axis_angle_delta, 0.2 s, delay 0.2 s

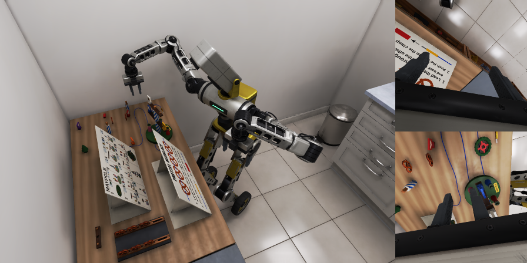R 280 -492 253, 0 3 -100, -90 44 1, 32. L 299 260 314, 0 0 -100, 0 100 0, 110. Base. Camera 891 604 1147, -50 -48 -72, -69 72 -1

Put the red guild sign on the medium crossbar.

right position: 1.2 -6.1 -8.5; rotation: -0.05 0.01 -1.00 12.5
